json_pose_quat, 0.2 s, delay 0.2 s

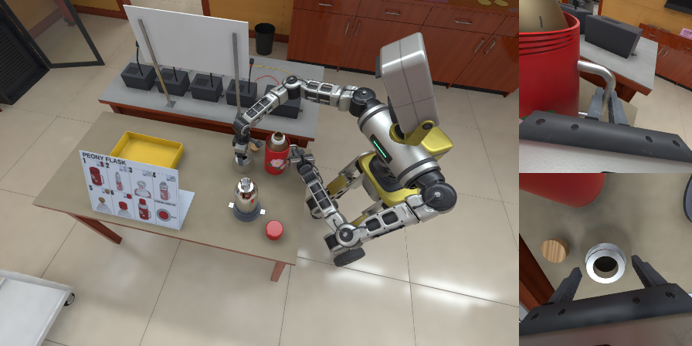R 514 -347 82, 0 -1 -100, 52 85 -1, 90. L 269 -274 110, -14 -93 -34, -99 15 0, 12. Base. Camera 702 365 1089, -19 -50 -85, -94 33 2
{"right": {"position": [0.514, -0.347, 0.082], "rotation": [0.001, -0.271, -0.963, 0.003], "gripper": 0.090}, "left": {"position": [0.269, -0.274, 0.110], "rotation": [0.437, 0.532, -0.621, 0.376], "gripper": 0.012}, "base": [0.000, 0.000, 0.000]}

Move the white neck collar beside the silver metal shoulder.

{"right": {"position": [0.483, -0.356, 0.126], "rotation": [0.000, -0.334, -0.943, 0.002]}, "left": {"position": [0.270, -0.274, 0.110], "rotation": [0.435, 0.532, -0.621, 0.376], "gripper": 0.000}}
